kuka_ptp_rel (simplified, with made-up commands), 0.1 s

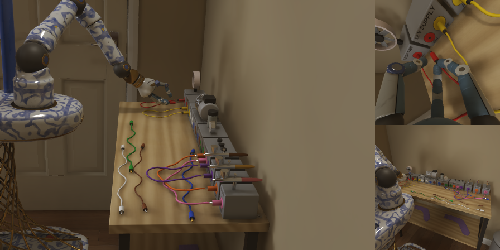R joints -72 54 -37 114 11 -26 -146, 574 339 49, 77 20 -61, -59 -15 -79, 16, tips 0 -32 147, 14 0 148, 1 -1 149. Torso joints 532. Base. Camera 421 -1585 660, 13 93 -35, 99 -11 6

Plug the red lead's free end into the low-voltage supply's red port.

PTP_REL {A1 -2.74, A2 2.58, A3 -2.67, A4 -1.56, A5 4.53, A6 2.96, A7 0.75}
GRIP(15.6)
